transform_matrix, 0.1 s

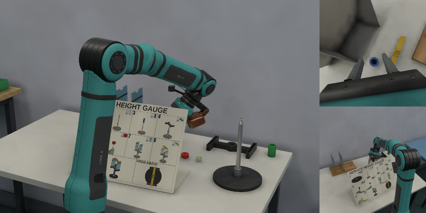R 583 -73 139, -39 51 -77, 80 60 0, 53. Camera -1015 -724 840, 87 37 -34, 39 -92 0
matrix: -0.462 0.799 -0.385 0.583 0.612 0.602 0.513 -0.073 0.642 0.001 -0.767 0.139; gripper: 0.053

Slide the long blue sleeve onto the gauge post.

matrix: -0.464 0.795 -0.390 0.581 0.608 0.606 0.512 -0.071 0.644 0.001 -0.765 0.127
